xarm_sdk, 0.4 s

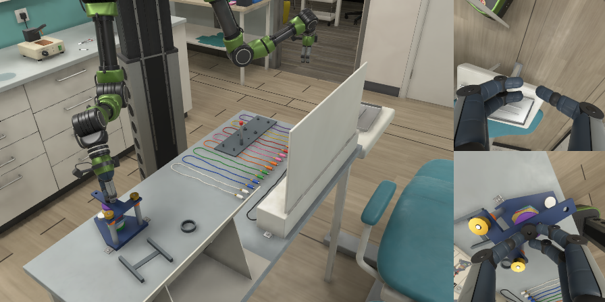R 542 -439 134, -1 1 -100, -100 9 1, 11, tips 0 -17 144, 12 18 146, -12 5 142. L 164 709 181, 0 0 -100, -60 80 0, 17, tips 0 18 130, 12 -17 131, -12 -16 130. Base. Camera 1531 -635 909, -71 44 -55, 55 84 -3
right.set_servo_cartesian([542.5, -438.6, 134.0, 179.2, 0.5, -95.3])
right.set_gripper_position(76)
right.move_thumb(0.0, -16.7, 143.9)
right.move_index(11.5, 18.4, 146.0)
right.move_middle(-11.5, 5.0, 141.8)
left.set_servo_cartesian([163.9, 709.2, 180.6, -179.7, 0.0, -143.3])
left.set_gripper_position(116)
left.move_thumb(0.0, 17.8, 129.7)
left.move_index(11.5, -17.1, 131.3)
left.move_middle(-11.5, -15.9, 130.2)
base.move(0.0, 0.0, 0.0)

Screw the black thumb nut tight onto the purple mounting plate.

right.set_servo_cartesian([540.5, -439.9, 135.7, 179.6, 0.1, -82.9])
right.set_gripper_position(154)
right.move_thumb(0.0, -22.0, 145.0)
right.move_index(11.5, 22.6, 146.5)
right.move_middle(-11.5, 16.5, 144.8)
left.set_servo_cartesian([162.4, 709.1, 180.9, -179.7, 0.0, -143.3])
left.set_gripper_position(115)
left.move_thumb(0.0, 17.3, 129.7)
left.move_index(11.5, -17.6, 131.2)
left.move_middle(-11.5, -16.0, 130.2)
base.move(0.0, -0.1, -0.1)
